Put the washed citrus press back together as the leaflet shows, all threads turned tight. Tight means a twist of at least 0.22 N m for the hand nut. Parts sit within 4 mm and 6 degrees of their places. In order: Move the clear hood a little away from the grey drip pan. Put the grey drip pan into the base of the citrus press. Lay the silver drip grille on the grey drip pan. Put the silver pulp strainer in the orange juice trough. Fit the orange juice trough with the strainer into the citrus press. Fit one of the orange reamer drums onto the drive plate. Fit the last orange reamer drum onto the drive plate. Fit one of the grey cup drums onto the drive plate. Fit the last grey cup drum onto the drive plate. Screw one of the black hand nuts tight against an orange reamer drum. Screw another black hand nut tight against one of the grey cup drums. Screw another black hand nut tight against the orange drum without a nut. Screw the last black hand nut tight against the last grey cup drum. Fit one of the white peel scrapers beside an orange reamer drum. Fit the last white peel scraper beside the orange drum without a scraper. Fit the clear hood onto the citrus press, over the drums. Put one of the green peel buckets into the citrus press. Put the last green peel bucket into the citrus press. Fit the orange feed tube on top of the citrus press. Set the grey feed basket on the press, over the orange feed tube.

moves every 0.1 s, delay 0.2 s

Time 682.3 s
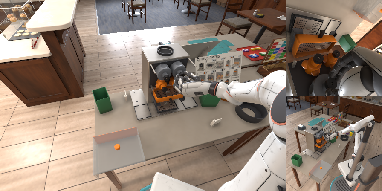C548 R556628403474502597412540475024t521542677i534589678m509586677r486559580l469559572e565540279

R499502498489499551500
R499502498489499550500
R499502498491499546500
R498501498492500543500
R498501498492500540500
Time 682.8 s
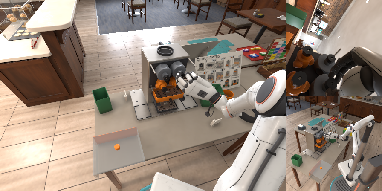C548 R557628403473502596418447478024t520542676i534589678m509587677r486561580l469559572e576554297

R498501498492500537500
R498501498492500536500
R497500498492500536500
R497500498492500536500
R497500498492500535500
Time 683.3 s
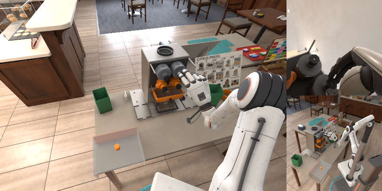C548 R557628403472501596473404493024t520542676i533589678m509587677r486561580l469559572e573562307

R497499498490500539500
R497499498488500546500
R497499498487501549500t507531489
R498498498488501547500
R498498498488500543500
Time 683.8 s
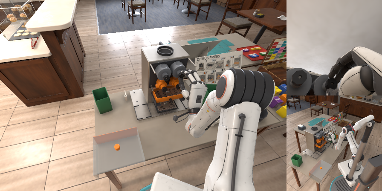C548 R557628403472500596550414514024t519543676i533589678m509587678r486561580l469559572e558560309

R498498498488500541500
R498497498488501539500t510531490
R498497498488500538500
R499497498488499538500
R499498498488499537500
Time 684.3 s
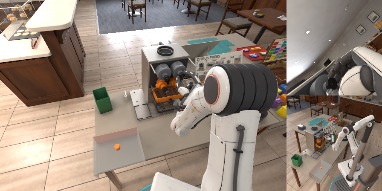C548 R557628403472498596594477526024t517543676i534588678m509589678r486561580l469559572e546547294

R499498498488499534500t514531490m499485494
R499498498489499530500
R499499498490499526500t518531490m499483493
R499499498492499521500
R500498498494499514500
